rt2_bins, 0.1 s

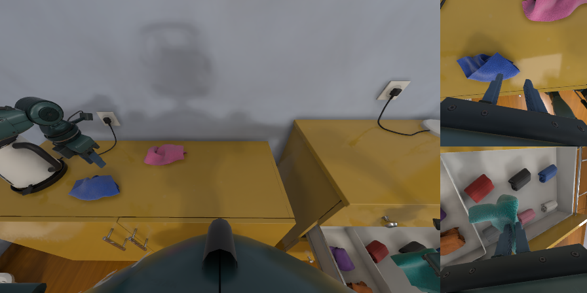R 183 -678 227, 0 -50 -87, 0 -87 50, 8. L 450 433 410, 9 -1 -100, -33 -94 -2, 40. Base. Head 0 43. Camera 112 0 798, 73 0 -68, 0 -100 0

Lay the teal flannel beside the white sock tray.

0 129 113 123 120 128 128 243 128 128 128 128 128 128 161 128 128 128 128 128
